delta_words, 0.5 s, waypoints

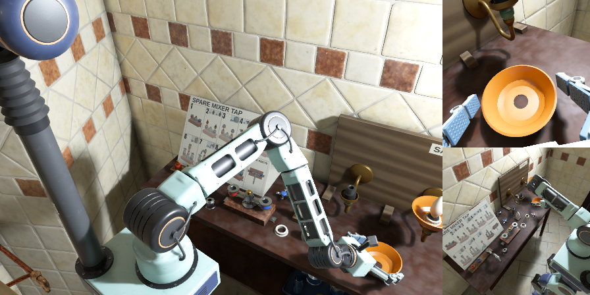R 433 952 659, 75 57 35, 42 0 -91, 138. Camera 991, -4 61 79, 100 6 0

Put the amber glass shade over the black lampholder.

R right 3 down 6 away 1 tipaway 0 close 20
